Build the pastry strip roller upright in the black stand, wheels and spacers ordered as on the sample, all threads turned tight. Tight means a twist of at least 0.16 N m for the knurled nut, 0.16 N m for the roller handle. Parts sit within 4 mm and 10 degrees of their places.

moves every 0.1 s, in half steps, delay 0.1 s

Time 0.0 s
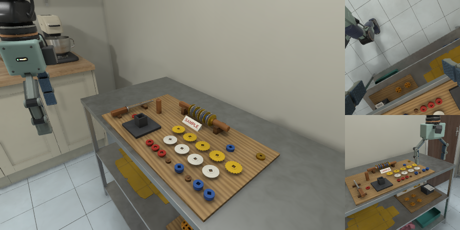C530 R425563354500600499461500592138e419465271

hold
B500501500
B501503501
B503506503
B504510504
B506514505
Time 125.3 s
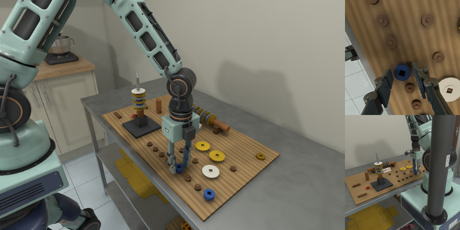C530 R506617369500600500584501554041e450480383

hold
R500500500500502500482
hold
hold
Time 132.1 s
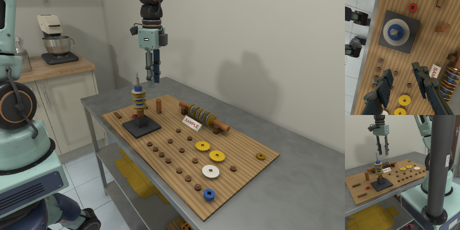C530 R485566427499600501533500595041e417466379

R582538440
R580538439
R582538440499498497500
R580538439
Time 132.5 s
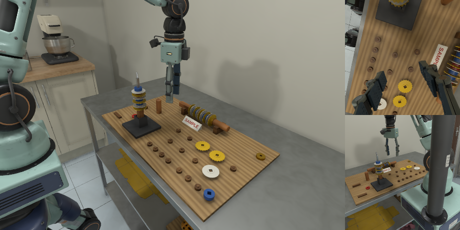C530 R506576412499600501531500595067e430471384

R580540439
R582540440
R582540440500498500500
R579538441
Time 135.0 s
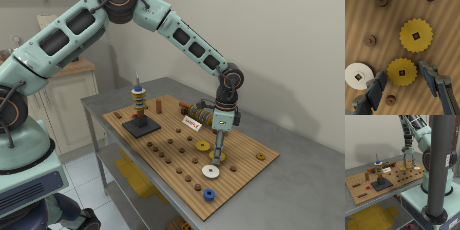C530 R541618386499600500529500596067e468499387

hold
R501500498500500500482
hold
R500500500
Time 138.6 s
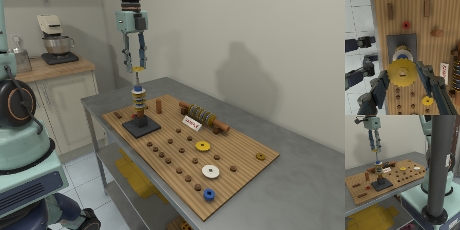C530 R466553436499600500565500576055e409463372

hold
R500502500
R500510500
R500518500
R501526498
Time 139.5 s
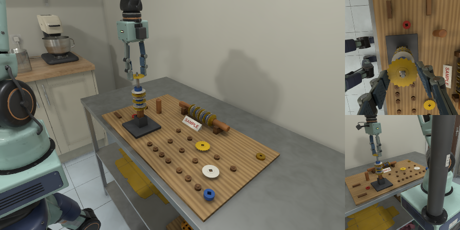C530 R466562436499600500565500576055e410463374

R500546500
R500536500
R498526499e496506516
R500512500
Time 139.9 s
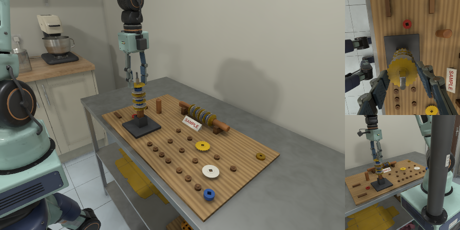C530 R466571436499600500565500576055e410465379

R500504500500500500512
hold
hold
hold
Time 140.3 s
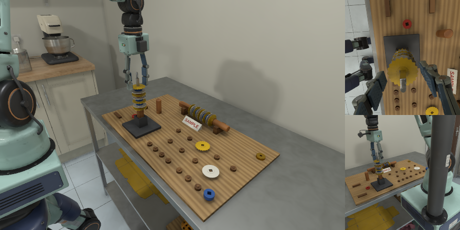C530 R466571436499600500565500576067e409465379

hold
hold
R500488500
R503476497
R517474485
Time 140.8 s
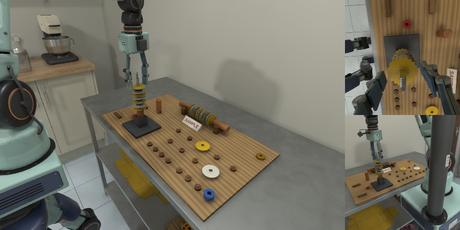C530 R466569436499600500565500576067e409465378

R535478473
R555486455
R567494441
R572506428500504500500
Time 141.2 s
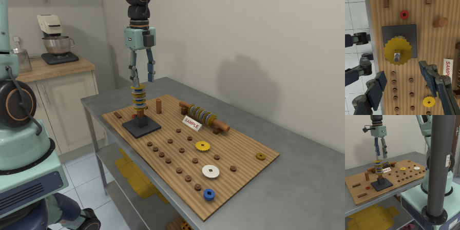C530 R477566426499600500565500576067e412464376

R567520425500508500500
R560534421498510499500
R550540419498512499474
R545544419498514499500
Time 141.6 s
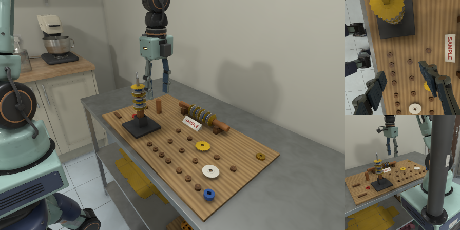C530 R490572409499600500570501571066e418465376

R546546417500514500500
R547546420501514498500
R547546420499514497500
R545546419498514499500
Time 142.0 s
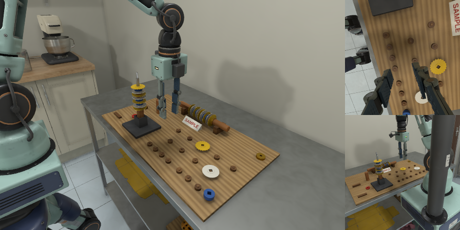C530 R500582391499600500578500563041e426468378

R546548417498514499500
R548546418499514497500e554526515
R546546417499514497500
R545544421500514500500
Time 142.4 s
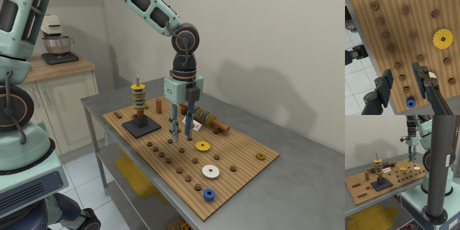C530 R510593373499600500584501554041e438473381

R545546419500514500500
R548546418499514497500
R547546420499514497500
R543542425500514500500
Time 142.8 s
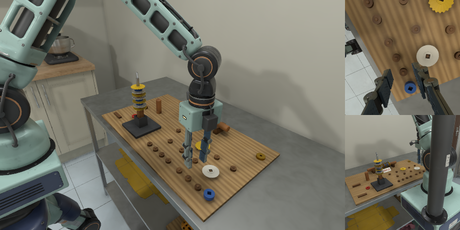C530 R519602357499600500589501546041e450479380

R538538433500512500500
R528528453499508497500
R516516470
R507506488
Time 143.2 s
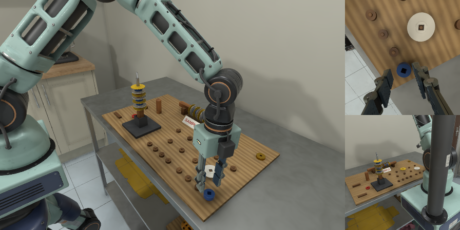C530 R527609344499600500592501539041e463487375

hold
R500500500500502500500
hold
hold
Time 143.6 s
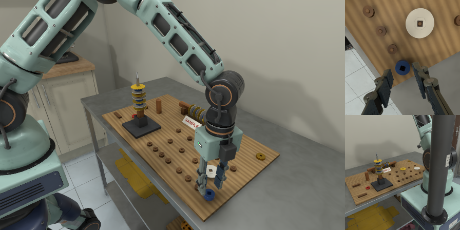C530 R527610343499600500592501538041e463487374

R500508500
R500516500
R500524500
R500528500
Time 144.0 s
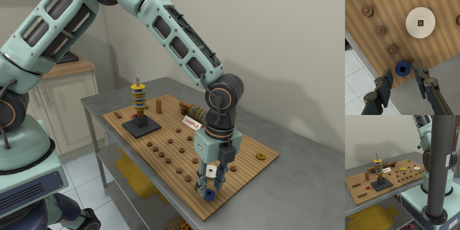C530 R527612343499600500592501538041e464488374

R500526500
R500520500
hold
hold
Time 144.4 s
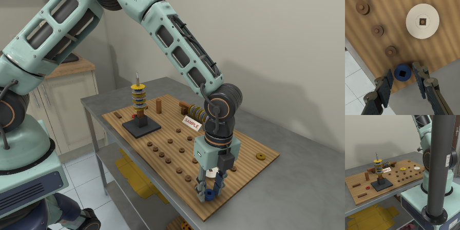C530 R527617343499600500592501538041e467491374

R500500500
R500500500500500500482
hold
hold
hold
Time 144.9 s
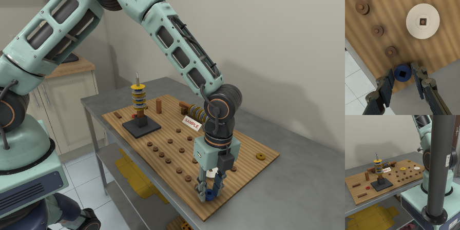C530 R527617343499600500592501538031e467491374

hold
hold
R500500500500500500490
hold
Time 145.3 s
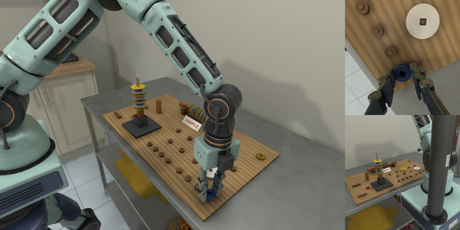C530 R527617343499600500592501538030e467491374

hold
hold
hold
R500488500
R499476504
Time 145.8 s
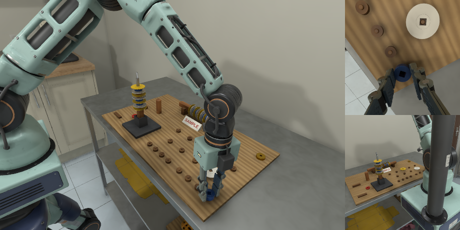C530 R527616343499600500592501538030e466490374

R489464517500496500500
R478458532500492500500
R467450551500486500500
R457448565499482502500
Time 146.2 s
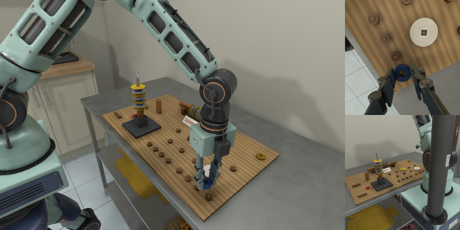C530 R524608348500600500591500542030e461486376

R452446571499480502500e428458523
R453448569499482502500
R451446573500480500500
R451446573502480501500
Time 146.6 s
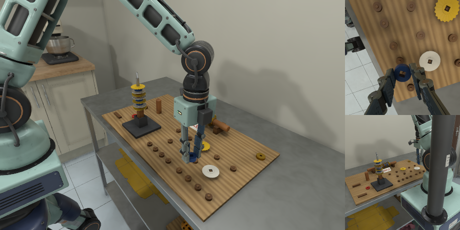C530 R514597364500600500583500555030e446476379

R452446571501480503500
R454446572499480502500
R454446572499482502500
R452446571501482503500
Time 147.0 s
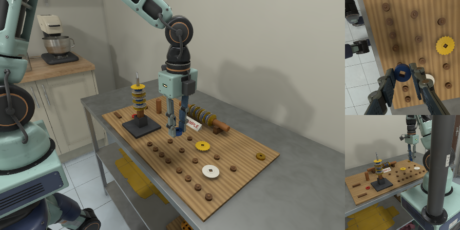C530 R502583382500600499573501568030e427467376

R451446573501480503500
R452448571502480501500
R453446574500480500500
R452446571499480502500
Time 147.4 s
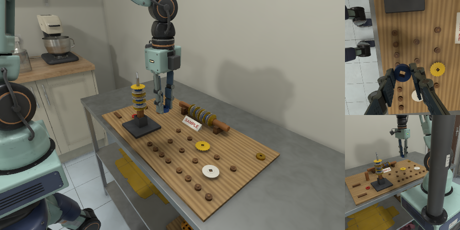C530 R493572396500600500563500578030e419464371

R455448570501480503500
R455448570501480503500
R451446573500480500500
R451446573500482500500
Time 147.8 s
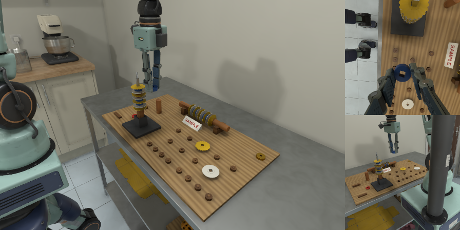C530 R482561411499600499551501586030e414462366

R451450573501482503500
R453458569501480503500
R455478570500482500500
R460500562500484500500
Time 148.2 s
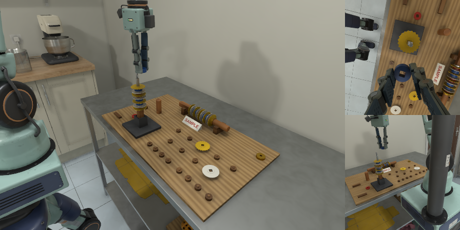C530 R472550427499600499537501593030e411462366

R471510545502488501500
R483510527502494501500
R491506512
R497502503502498501500
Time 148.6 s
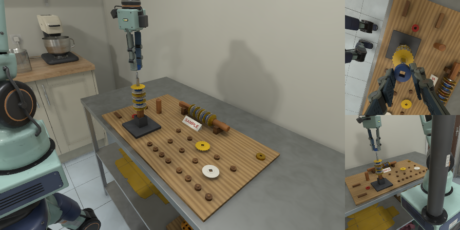C530 R466552436499600499531501595030e411463371

hold
hold
R500510500500502500500
R500520500500504500500
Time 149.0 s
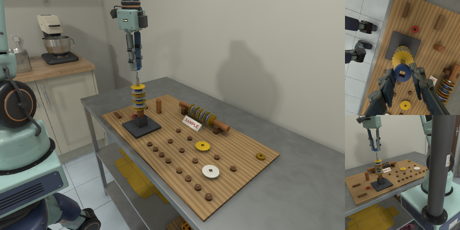C530 R466552436499600500530500595030e411463371

R500526500500504500500
R502530501
R500532500e497504514
R500532500
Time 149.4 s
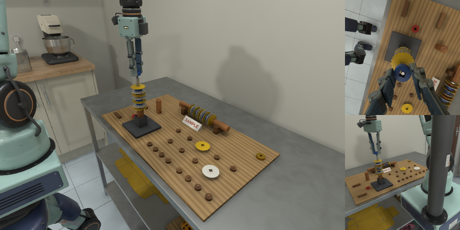C530 R466559436499600500532500595030e411463372

R498536499
R500540500
R500534500
R500524500
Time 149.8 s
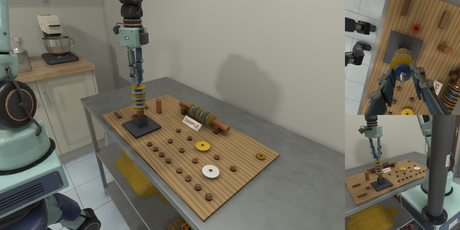C530 R466567436499600500532500595030e411464376

R500512500
R500502500500500500511
hold
hold
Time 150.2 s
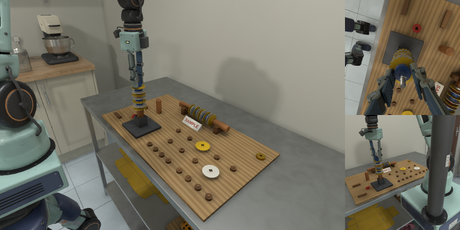C530 R466569436499600500532500595042e411464377

R500500500
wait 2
R500488500
R503472499
R515460495
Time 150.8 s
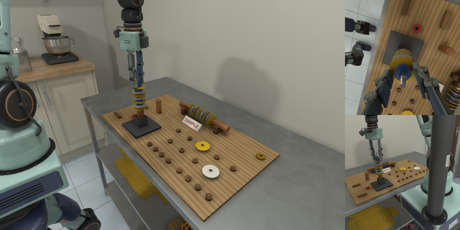C530 R466567436499600500532500595041e411464375

R532456489
R559472476
R579494465
R581522448500502500500
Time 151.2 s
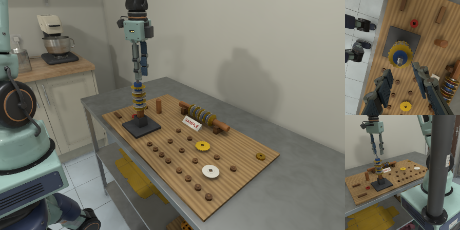C530 R473560433499600500532500595041e413464375

R571542436500504500526
R562552430500506500500
R558556431500506500500
R559558429
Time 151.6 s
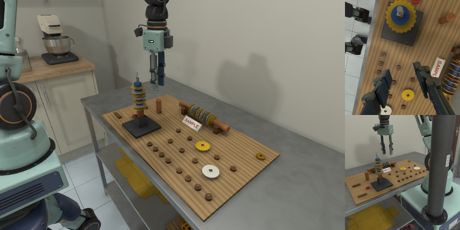C530 R491569419498600500535500594057e421467379

R559558427499504497500
R559556429499506497500e539518520
R559558429499506497500e546522520
R559558429501506498500e552526516
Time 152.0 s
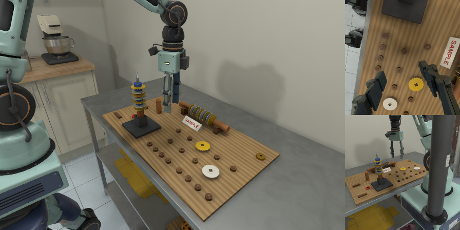C530 R502580405498600500538500592067e428469382

R556556430500504500500e556528510
R559556429498504499500
R559556429499506497500
R556556430499506497500
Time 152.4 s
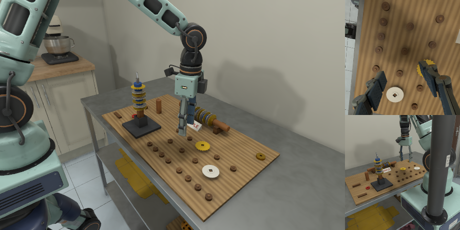C530 R516595387498600500542501591067e445478384

R556556430501504498500
R554554435501504498500
R549546442499504497500
R534532458
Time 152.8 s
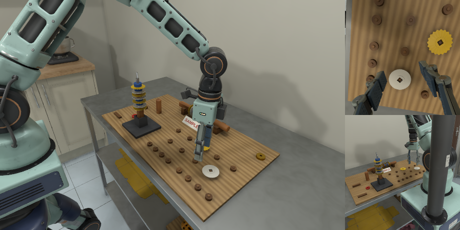C530 R528607372499600500545500589067e459487382

R521520474500502500500
R509510488
hold
hold
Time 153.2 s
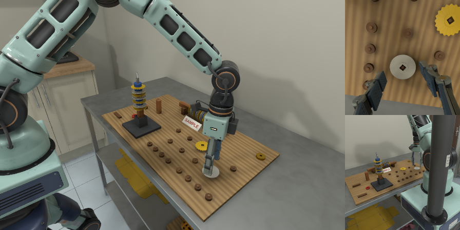C530 R532611367498600500546500589067e463489380

R500498500
hold
hold
R500508500
R500516500
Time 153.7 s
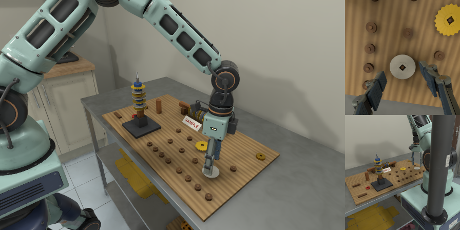C530 R532610367499600500546500589067e462489380

R500526500
R500530500
R500526500
R500518500
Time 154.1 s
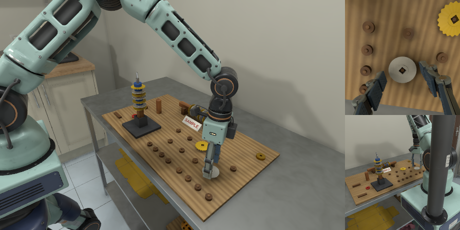C530 R532616367499600500546501589067e465492381

R500510500
hold
R500500500
R500500500501500498482
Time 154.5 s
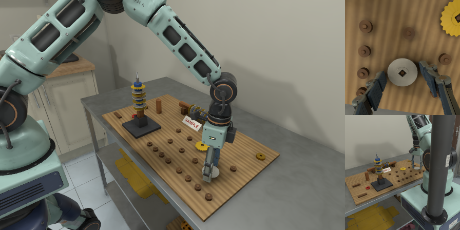C530 R532618367499600500546500589067e466493381

hold
hold
hold
hold
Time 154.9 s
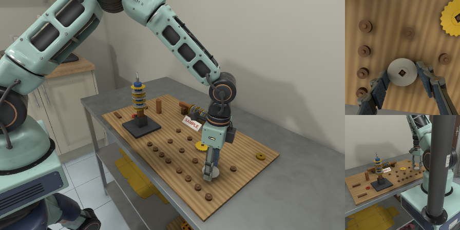C530 R532618367500600500546500589056e465492381

hold
R500500500500500500492
hold
hold
hold
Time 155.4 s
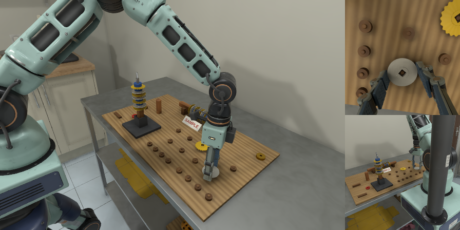C530 R532618367500600500546500589055e465492381

hold
R500486500
R497472503
R483456517500496500500
R468448532499492502500
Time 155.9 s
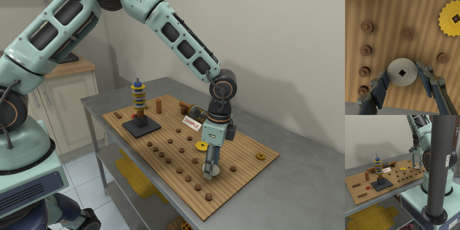C530 R532614367500600501546500589055e462489380

R453440548499488502500
R444436559500486500500
R441434562500486500500e425454511
R441434562499486502500
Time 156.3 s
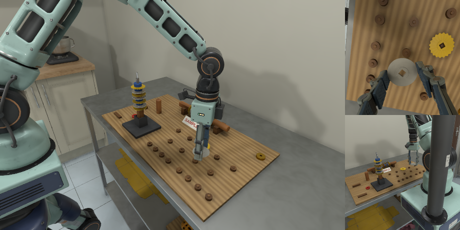C530 R523602377500600500539500592055e451481382

R441436562499484502500
R441434562499484502500
R439434562499486502500
R441436561499486502500
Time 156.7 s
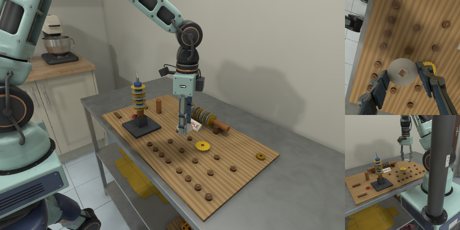C530 R508586392500600500526500596055e431470380

R441436562501486503500
R441434562501486503500
R441434561499484502500
R440434564500484500500
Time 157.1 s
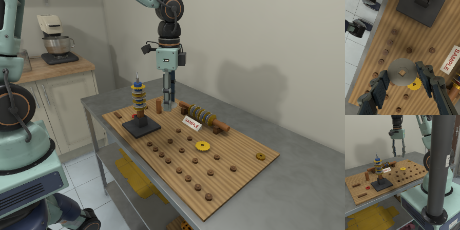C530 R495571406500600500516500599055e420465373

R441436562502486501500
R438436563501486503500
R437442565499484502500
R436452567499484502500
